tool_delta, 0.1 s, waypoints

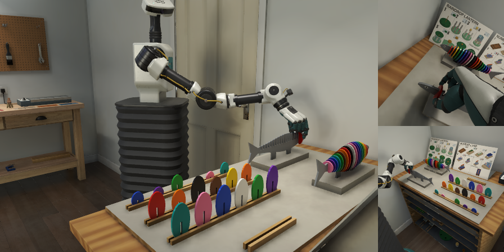R 488 330 1278, 18 98 11, 62 -2 -78, 23, tips 15 21 125, 15 72 126, 6 45 63, -10 43 56, -22 42 51. Base. Camera 439, 0 22 98, 100 1 0

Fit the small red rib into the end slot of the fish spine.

R500500499500500500499t500499500i500501500m500500500r500499500l500500500 B500500500
